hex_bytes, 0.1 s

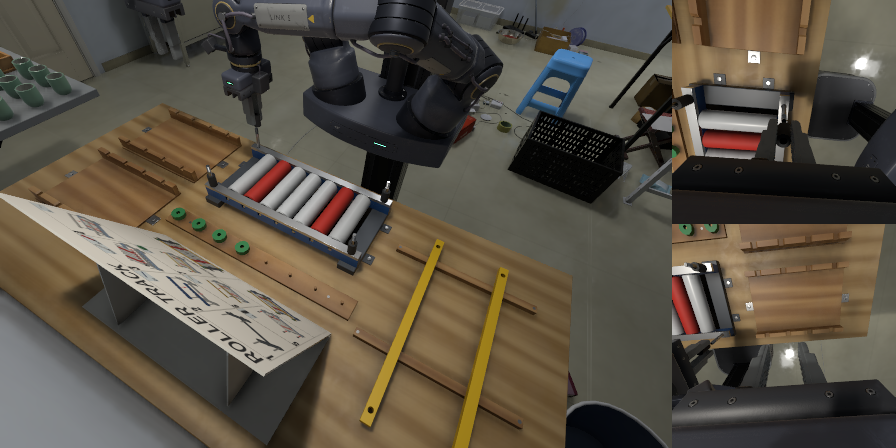R -346 312 724, 0 100 0, -88 0 48, 34. L -169 432 674, 0 100 0, 48 0 88, 16. Camera 1372, 5 77 63, 100 -7 0

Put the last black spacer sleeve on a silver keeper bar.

7FC8017FF800800800B0A80D7FF8287EF8157FFFFF
